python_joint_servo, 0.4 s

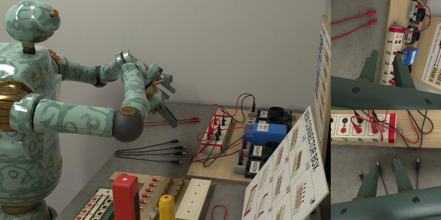R joints 92 12 -77 105 94 -134 -44, 549 -12 112, 59 -8 -80, -9 -100 4, 28. L joints 61 52 -42 132 70 -103 -20, 553 226 138, 77 -9 -63, 58 -31 75, 28. Torso joints 240. Base. Camera 447 -1285 625, 6 94 -34, 100 -7 -3
right.servo_j([1.606, 0.206, -1.351, 1.836, 1.649, -2.335, -0.772])
right.gripper.move(0.028)
left.servo_j([1.073, 0.915, -0.734, 2.307, 1.226, -1.805, -0.341])
left.gripper.move(0.028)
torso.move(0.240)
base.move(0.000, 0.000, 0.000)

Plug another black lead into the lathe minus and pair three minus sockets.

right.servo_j([1.511, 0.260, -1.490, 1.992, 1.329, -2.388, -0.597])
left.servo_j([1.136, 0.881, -0.900, 2.349, 1.145, -1.953, -0.673])
